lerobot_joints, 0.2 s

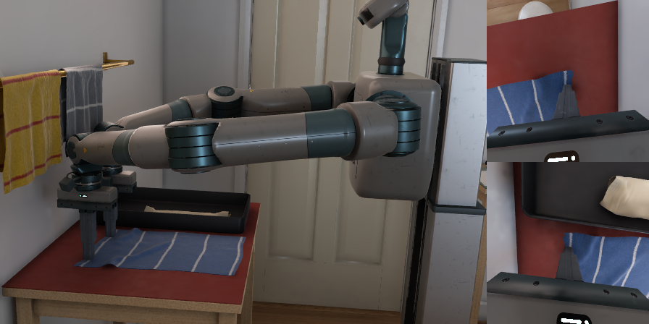R joints 89 -11 -112 33 107 -77 -48, 757 75 14, 1 0 -100, -100 0 -1, 0. L joints 87 27 -98 64 91 -80 -52, 757 229 14, 1 0 -100, 100 0 1, 0. Torso joints 624. Base. Camera 275 1408 539, 10 -97 -23, -99 -11 3
{"right_j1.pos": 88.9, "right_j2.pos": -11.4, "right_j3.pos": -112.0, "right_j4.pos": 32.7, "right_j5.pos": 107.3, "right_j6.pos": -76.8, "right_j7.pos": -47.6, "right_grip.pos": 0, "left_j1.pos": 86.9, "left_j2.pos": 26.7, "left_j3.pos": -98.2, "left_j4.pos": 64.1, "left_j5.pos": 90.9, "left_j6.pos": -79.6, "left_j7.pos": -52.5, "left_grip.pos": 0, "t1.pos": 624.0, "forward.pos": 0.0, "left.pos": 0.0, "turn_left.pos": 0.0}

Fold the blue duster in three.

{"right_j1.pos": 89.4, "right_j2.pos": -10.9, "right_j3.pos": -111.7, "right_j4.pos": 34.1, "right_j5.pos": 107.5, "right_j6.pos": -77.4, "right_j7.pos": -46.9, "right_grip.pos": 13, "left_j1.pos": 87.2, "left_j2.pos": 26.6, "left_j3.pos": -98.0, "left_j4.pos": 64.1, "left_j5.pos": 91.4, "left_j6.pos": -80.6, "left_j7.pos": -52.5, "left_grip.pos": 13, "t1.pos": 623.7, "forward.pos": 0.0, "left.pos": -0.1, "turn_left.pos": 0.0}
